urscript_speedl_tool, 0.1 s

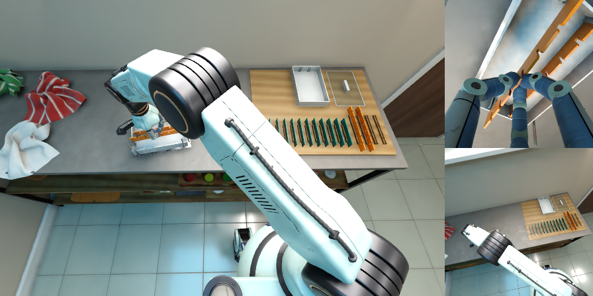R -253 670 384, 5 100 0, -22 1 97, 0, tips 0 -8 146, 4 5 146, -6 5 145. Base. Camera 739, 0 90 43, 100 0 0

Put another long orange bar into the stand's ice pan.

speedl(in_tool([0.011, 0.002, 0.021, 0.00, 0.00, 0.00]), a=5)
rq_move(190)
set_thumb([0.000, 0.000, 0.000])
set_index([0.000, 0.000, 0.000])
set_middle([0.000, 0.000, 0.000])
set_base([0.000, 0.000, 0.00])
